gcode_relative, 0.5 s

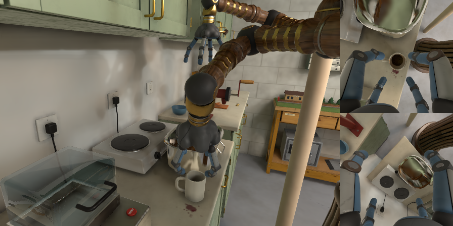R 595 -326 455, 0 0 -100, 0 100 0, 195, tips 0 -110 179, 109 0 179, 0 109 179, -109 0 179. L 485 179 157, 10 -36 -93, -51 -82 26, 95, tips 0 57 179, 57 0 179, 0 -57 179, -57 0 179. Camera 329 789 516, 36 -88 -30, -92 -39 2

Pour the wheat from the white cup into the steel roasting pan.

T1 G91 G1 X0.3 Y0.3 Z-0.1
T2 G91 G1 X-0.3 Y-2.8 Z-4.2 A-0.1 B-0.1 C-0.3 S95.2
